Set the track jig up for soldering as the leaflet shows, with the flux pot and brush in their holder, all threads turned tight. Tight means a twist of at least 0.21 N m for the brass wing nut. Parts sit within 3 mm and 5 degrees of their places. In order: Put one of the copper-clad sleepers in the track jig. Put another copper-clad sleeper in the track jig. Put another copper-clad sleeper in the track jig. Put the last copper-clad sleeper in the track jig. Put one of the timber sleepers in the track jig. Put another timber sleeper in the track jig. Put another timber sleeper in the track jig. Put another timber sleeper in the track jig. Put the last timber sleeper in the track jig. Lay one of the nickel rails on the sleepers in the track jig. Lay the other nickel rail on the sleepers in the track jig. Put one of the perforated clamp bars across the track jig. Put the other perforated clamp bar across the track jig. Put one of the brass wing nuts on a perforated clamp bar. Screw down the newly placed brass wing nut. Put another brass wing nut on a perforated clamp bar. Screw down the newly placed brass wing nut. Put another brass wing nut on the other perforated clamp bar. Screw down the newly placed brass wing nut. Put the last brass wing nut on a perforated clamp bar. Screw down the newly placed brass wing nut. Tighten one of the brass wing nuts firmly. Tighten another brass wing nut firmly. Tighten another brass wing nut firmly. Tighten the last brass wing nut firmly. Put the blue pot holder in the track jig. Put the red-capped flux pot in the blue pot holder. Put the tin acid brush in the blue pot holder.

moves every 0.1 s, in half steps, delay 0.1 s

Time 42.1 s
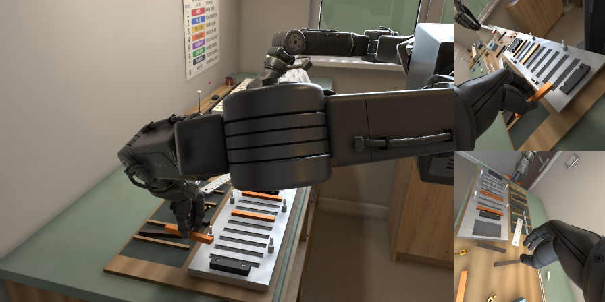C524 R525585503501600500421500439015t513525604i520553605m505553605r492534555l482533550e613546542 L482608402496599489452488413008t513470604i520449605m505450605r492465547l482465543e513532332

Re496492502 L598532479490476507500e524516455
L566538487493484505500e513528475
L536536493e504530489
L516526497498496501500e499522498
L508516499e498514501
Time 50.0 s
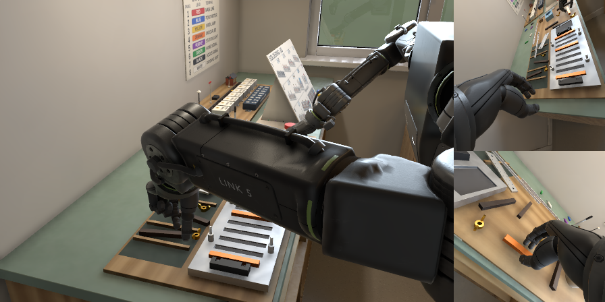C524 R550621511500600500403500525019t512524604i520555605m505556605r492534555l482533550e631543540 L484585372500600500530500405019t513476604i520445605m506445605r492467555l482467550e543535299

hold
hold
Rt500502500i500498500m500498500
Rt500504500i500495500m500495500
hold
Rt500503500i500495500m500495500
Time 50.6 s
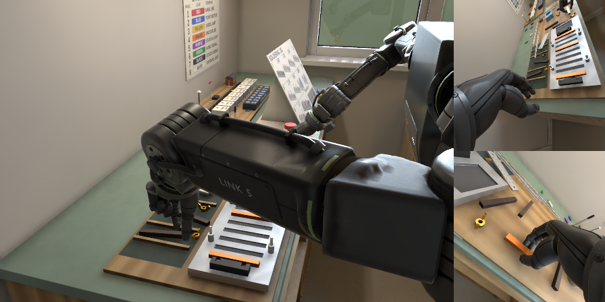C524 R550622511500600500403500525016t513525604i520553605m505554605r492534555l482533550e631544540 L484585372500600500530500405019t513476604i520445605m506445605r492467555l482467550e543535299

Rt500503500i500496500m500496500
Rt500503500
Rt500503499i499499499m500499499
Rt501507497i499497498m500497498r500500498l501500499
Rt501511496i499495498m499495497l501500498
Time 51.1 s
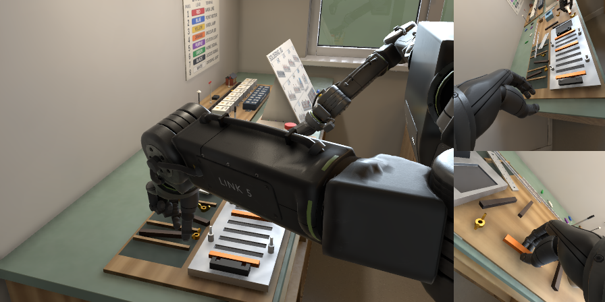C524 R550622511500600500403500525009t512527604i520549606m505550605r492534555l482533550e631544540 L484585372500600500530500405019t513476604i520445605m506445605r492467555l482467550e543535299

Rr500500497
Rl500500498
Rr500500498l500500498
Rr500500498
Rr500500498l500500498
hold
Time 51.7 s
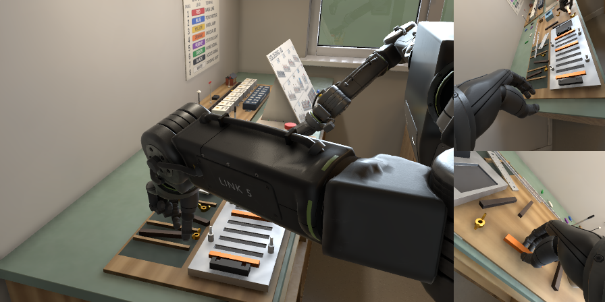C524 R550622511500600500403500525008t513529604i520549605m505549605r492534551l482533546e631544540 L484585372500600500530500405019t513476604i520445605m506445605r492467555l482467550e543535299

R502492499r500500498l500501498
R502480499
R495462489500496500500
R484442472500486500500r500501499l500501499
R462438442500472500500
R439448409500454500500
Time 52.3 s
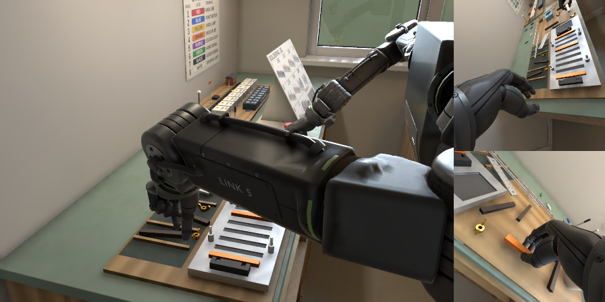C524 R549618510500600500403500524008t513529604i520549605m505549605r492534549l482534544e631542540 L484585372500600500530500405019t513476604i520445605m506445605r492467555l482467550e543535299

R425466382498442501500
R419478367498434501500i499495498r500501499e381566501
R418484361498430501500e366562493
R423486357501430502500e355552482
R428484353501428502500e351546468
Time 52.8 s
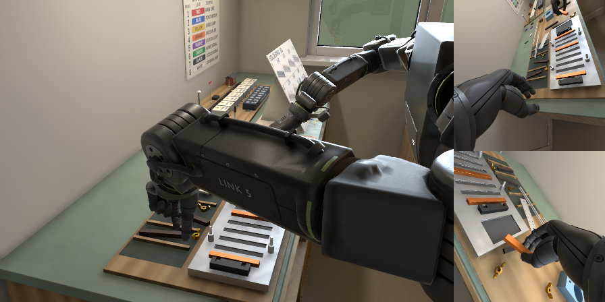C524 R534610487501600500401501484008t512529604i520549605m505549605r492535547l482535543e613553541 L484585372500600500530500405019t513476604i520445605m506445605r492467555l482467550e543535299

R433486350498428501500e350538456
R439486348498428501500e352528444
R444486345498428501500
R451486342499430503500
R456486343499430503500
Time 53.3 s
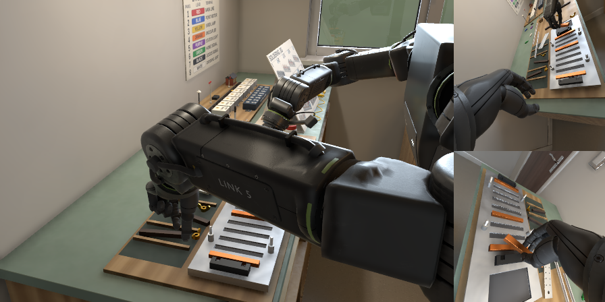C524 R520607456501600501422501437008t512529604i520549605m505549605r492535547l482535543e582561531 L484585372500600500530500405019t513476604i520445605m506445605r492467555l482467550e543536299

R463494344498430501500 L504498500
R467508349498432501500
R474530374498444501500
R483550411498462501500
R492558451498478501500
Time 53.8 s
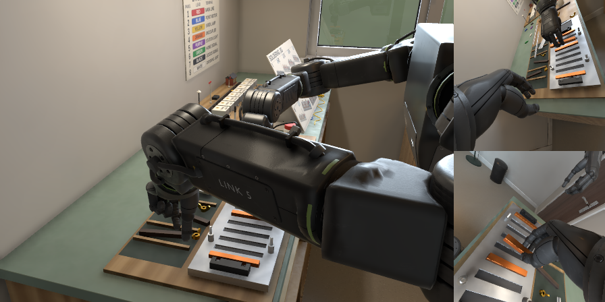C524 R511607425501600501461501408008t512529604i520549605m505549605r492535547l482535543e557563510 L484585371500600500530500405019t513476604i520445605m506445605r492467555l482467550e543536298

R498548479
R502532495
hold
hold
hold
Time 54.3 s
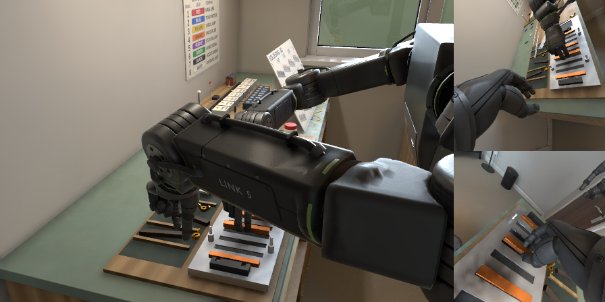C524 R510616418501600500470501405008t512529604i520549605m505549605r492535547l482535543e554568504 L484585372500600500530500405019t513476604i520445605m506445605r492467555l482467550e543536298

Rt500509497r499501499
hold
hold
hold
hold
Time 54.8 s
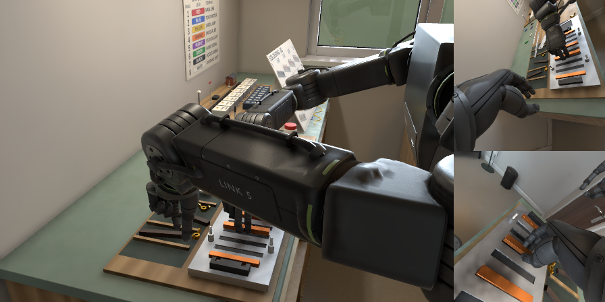C524 R510616418501600500470500405008t512529604i520549605m505549605r491536547l482535543e554568504 L484585371500600500530500405019t513476604i520445605m506445605r492467555l482467550e543536298

hold
hold
Rm501496499
hold
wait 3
R503500501500504504500
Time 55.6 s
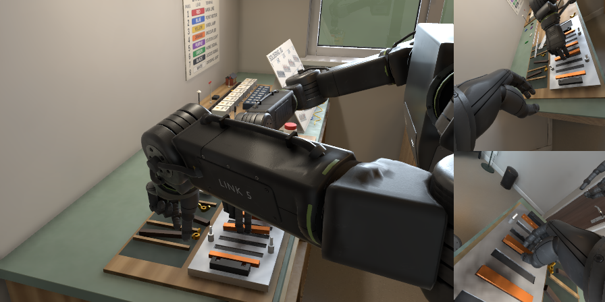C524 R510616418501600500470500405008t512529603i520549605m506550605r491536547l482535543e554568504 L484585371500600500530500405019t513476604i520445605m506445605r492467555l482467550e543536298

R503500501501506506500
R503500501503510507500
R503500501503510507500e499494503
R503502501502508506500
R503504501
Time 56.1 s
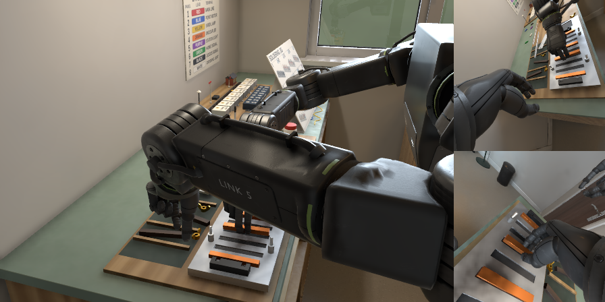C524 R510617418497600501465500406008t512529603i520549605m506550605r491536547l482535543e555568505 L484585371500600500530500405019t513476604i520445605m506445605r492467555l482467550e543536298

R503506501
R503506501
R503504501
Rt502509498m499495498
hold
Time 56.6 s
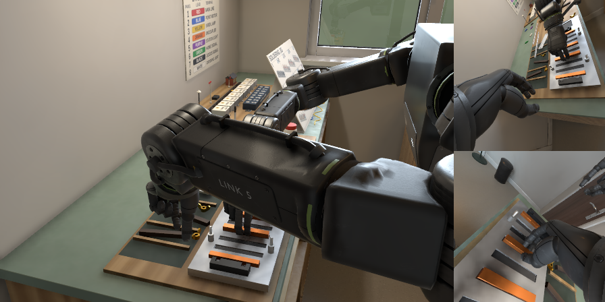C524 R510618418496600502464500407008t512529603i520549605m506550605r491536547l482535543e555568505 L484585371500600500530500405019t513476604i520445605m506445605r492467555l482467550e543536298

hold
R503496501
R502494499499500498500
R502496499
R502500499
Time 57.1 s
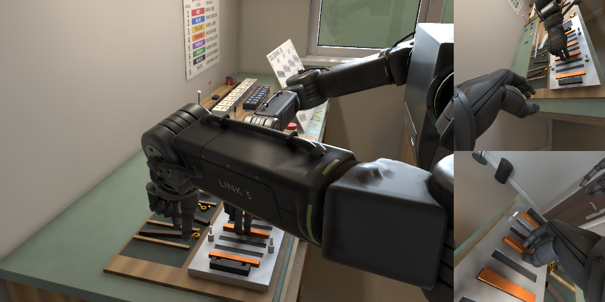C524 R510618418496600502464500407008t512529604i520549605m505549605r491536547l482535543e555568505 L484585371500600500530500405019t513476604i520445605m506445605r492467555l482467550e543536298

R503502501
R503502501
hold
hold
hold
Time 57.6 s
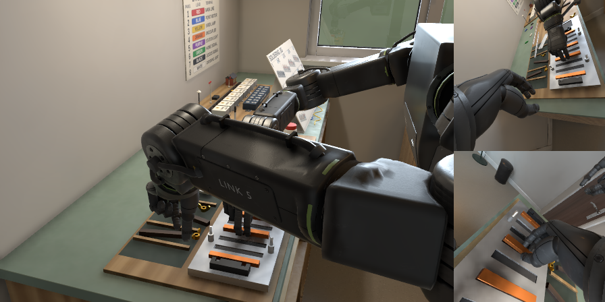C524 R510618418497600502464500407008t512528604i520549605m505549605r491536547l482535543e555568504 L484585371500600500530500405019t513476604i520445605m506445605r492467555l482467550e543536298

R503490501
R503482501
hold
R503490501
hold
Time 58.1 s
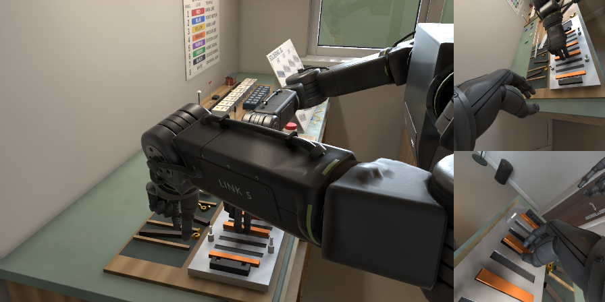C524 R510616418497600502464500407008t512528604i520549605m505549605r491536547l482535543e555567505 L484585371500600500530500405019t513476604i520445605m506445605r492467555l482467550e543536298

hold
hold
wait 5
R503500503501496502500
R503502503501494502500
R503504503t502510496i499496499m499495497
